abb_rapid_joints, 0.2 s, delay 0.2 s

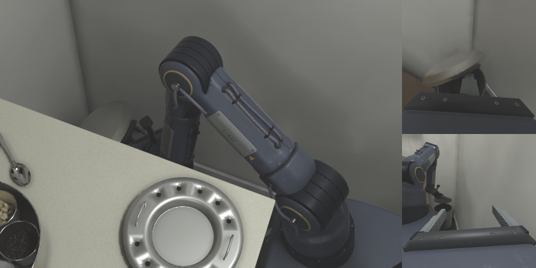R joints 25 18 -12 151 72 74 -9, 268 -87 791, 33 94 -7, 93 -31 21, 110. L joints 71 43 -16 119 152 56 3, 194 635 530, 44 64 -63, 80 -60 -5, 0. Torso joints 273. Camera -409 355 1746, 48 9 -87, 34 -94 10
T_ROB_R: MoveAbsJ [25.1,18.0,-11.8,151.0,71.7,73.9,-9.1], vmax, fine, tool0;
T_ROB_R: g_MoveTo 110.0;
T_ROB_L: MoveAbsJ [71.0,43.4,-15.6,119.1,151.6,55.9,3.4], vmax, fine, tool0;
T_ROB_L: g_MoveTo 0.0;
Set_torso [273.3];

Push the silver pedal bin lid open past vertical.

T_ROB_R: MoveAbsJ [25.1,18.0,-11.8,151.0,71.7,73.9,-9.0], vmax, fine, tool0;
T_ROB_L: MoveAbsJ [70.2,35.6,-15.9,110.0,150.4,41.2,11.2], vmax, fine, tool0;
T_ROB_L: g_MoveTo 0.4;
